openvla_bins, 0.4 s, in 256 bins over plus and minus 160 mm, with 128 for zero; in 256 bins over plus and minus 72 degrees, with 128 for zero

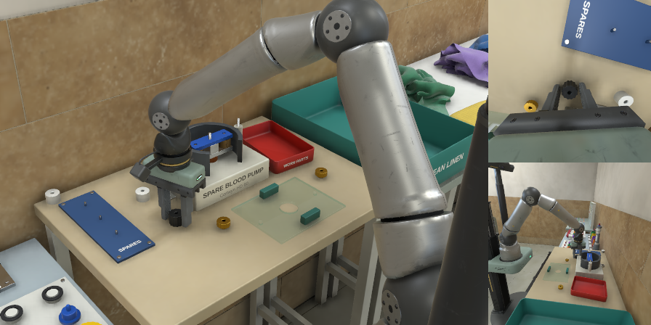R -131 104 1166, -1 86 52, -87 -26 42, 37. Camera 710, 1 -86 -52

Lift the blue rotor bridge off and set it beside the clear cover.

129 94 109 128 130 129 86
